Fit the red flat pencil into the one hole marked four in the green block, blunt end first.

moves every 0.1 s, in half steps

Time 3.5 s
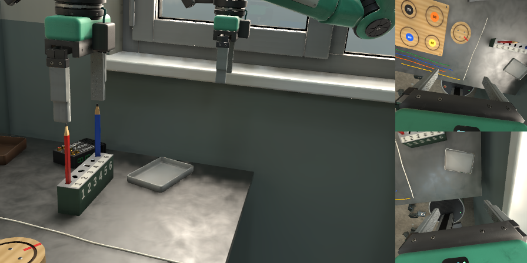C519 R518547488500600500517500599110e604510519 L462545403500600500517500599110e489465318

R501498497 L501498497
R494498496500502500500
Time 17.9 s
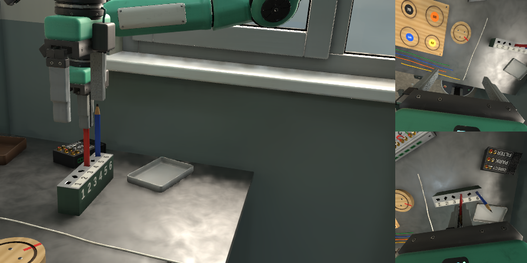C519 R446576474501600499518501598006e538504481 L462545403500600500517500599110e489465318

R502508499
R504508498
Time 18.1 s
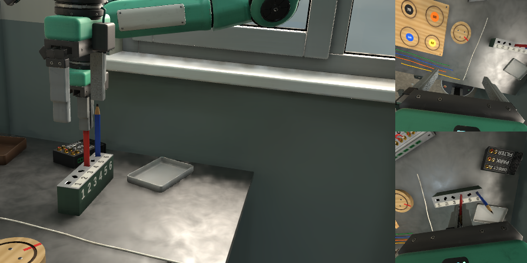C519 R446577474501600499518501598006e538503480 L462545403500600500517500599110e489465318

R504508498
R504508498
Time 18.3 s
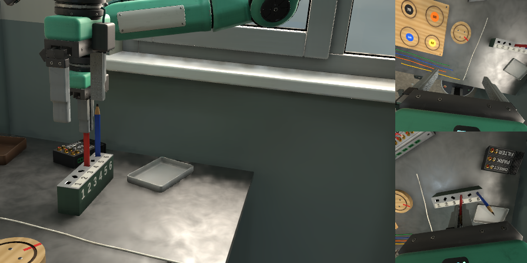C519 R446578474500600499518500598006e538504480 L462545403500600500517500599110e489465318

R503508501
R503508501
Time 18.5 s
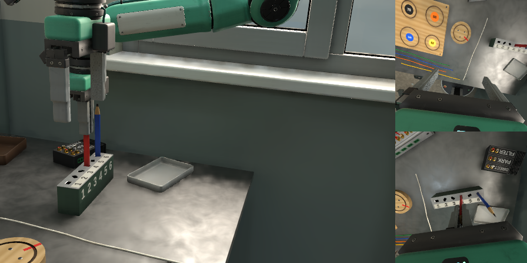C519 R446580474501600499518500598006e537503479 L462545403500600500517500599110e489465318

R503508501
R502508499
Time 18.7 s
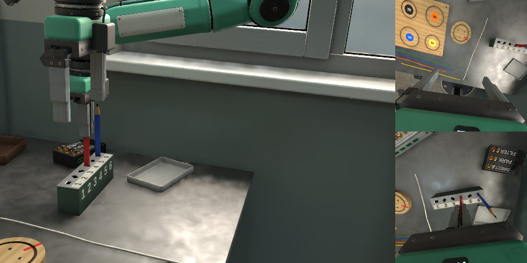C519 R446581474501600499518501598006e537503479 L462545403500600500517500599110e489465318

R504508498
R504508498
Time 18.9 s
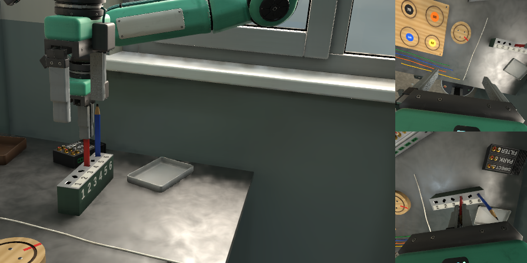C519 R446582474500600499518501598006e537503479 L462545403500600500517500599110e489465318

R504506498
R502504499
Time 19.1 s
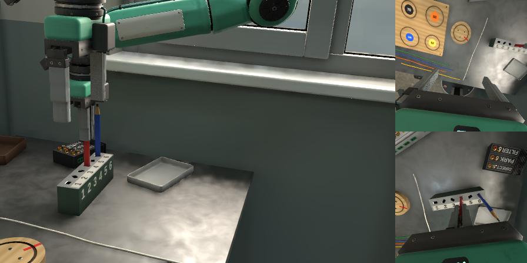C519 R446583474501600499518501598006e536503478 L462545403500600500517500599110e489465318

hold
hold
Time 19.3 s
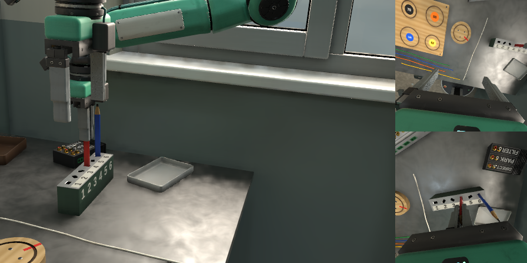C519 R446583474501600499518500598006e536503478 L462545403500600500517500599110e489465318

hold
R503500501500498500514
hold
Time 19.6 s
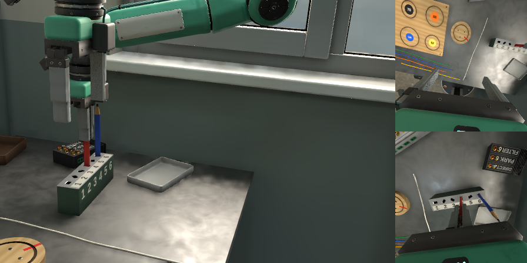C519 R446583474501600499517500599012e536503478 L462545403500600500517500599110e489465318

hold
R504498498
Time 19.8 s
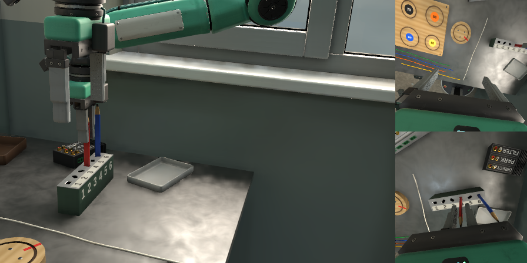C519 R446583474501600499517500599020e536503478 L462545403500600500517500599110e489465318

R504492498500502500536
R504478498
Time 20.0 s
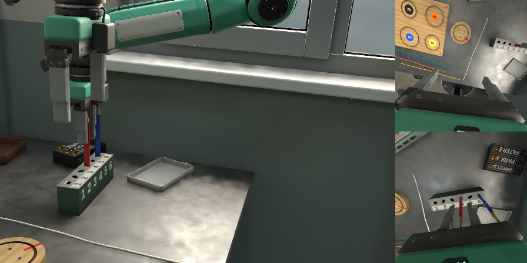C519 R446583474501600499517500598041e536503478 L462545403500600500517500599110e489465318

R502456499
R504432500
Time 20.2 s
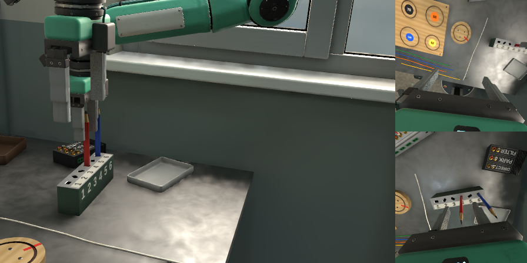C519 R446579473501600499517500598056e537503479 L462545403500600500517500599110e489465318

R503410501
R504400500
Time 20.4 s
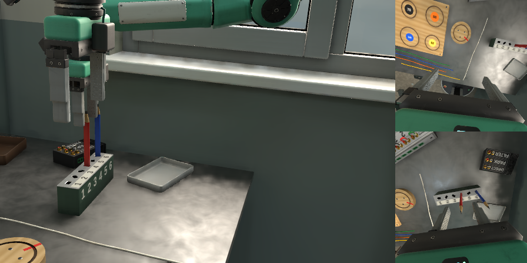C519 R446570474501600499518500598056e539504482 L462545403500600500517500599110e489465318

R503404501
R502414499
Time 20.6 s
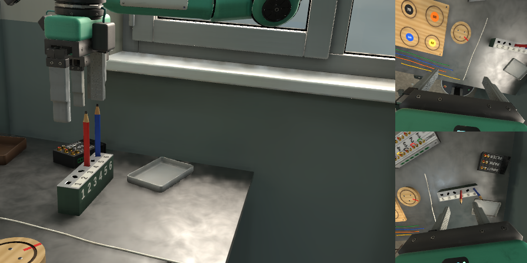C519 R446560474500600499518500598056e539503485 L462545403500600500517500599110e489465318

R502432499
R502454499500500500500
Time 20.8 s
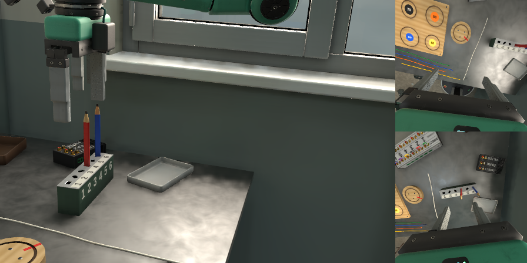C519 R446552474501600499517500598056e539502486 L462545403500600500517500599110e489465318

R502474499
R504488498
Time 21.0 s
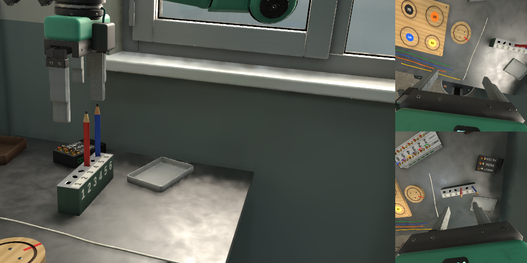C519 R446550474501600499517500598056e539502486 L462545403500600500517500599110e489465318

hold
hold
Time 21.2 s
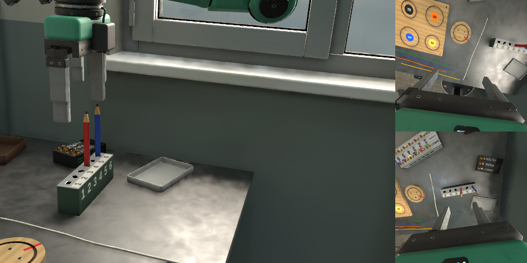C519 R446549474501600499517500598056e539502487 L462545403500600500517500599110e489465318

hold
hold
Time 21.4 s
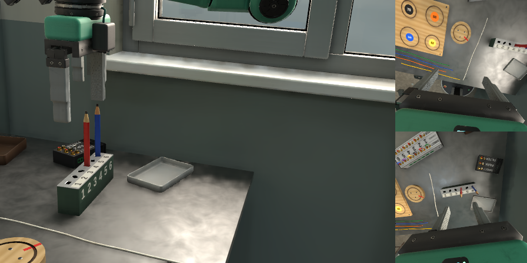C519 R446549474501600499517500598056e539502487 L462545403500600500517500599110e489465318

hold
hold
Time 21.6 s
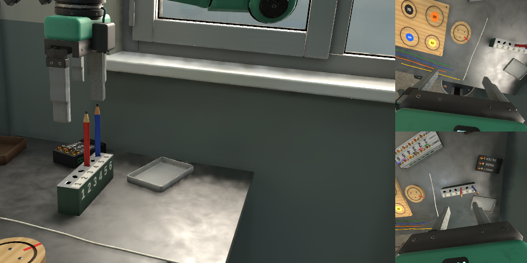C519 R446549474501600499517500598056e539502487 L462545403500600500517500599110e489465318

hold
hold
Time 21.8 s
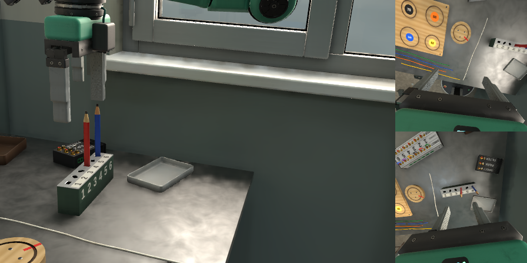C519 R446549474501600499517500598056e539502487 L462545403500600500517500599110e489465318

done
